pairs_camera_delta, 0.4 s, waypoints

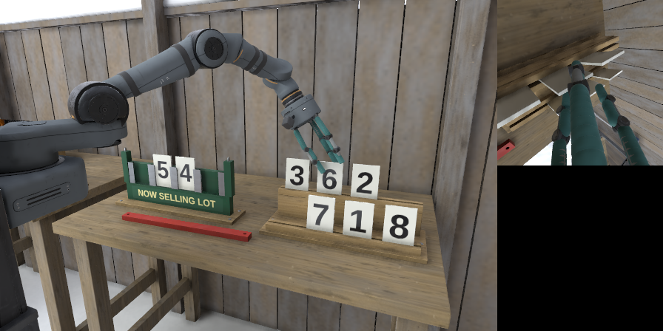R 237 -9 999, 52 85 0, 85 -52 2, 55. Base. Camera 462, -2 -96 -27

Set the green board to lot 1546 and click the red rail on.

position x=-2 y=+13 z=+2 rotation rx=-0.3 ry=+0.0 rz=-0.3 grip=-40 | base forward=+0 left=+0 turn_left=+0.0
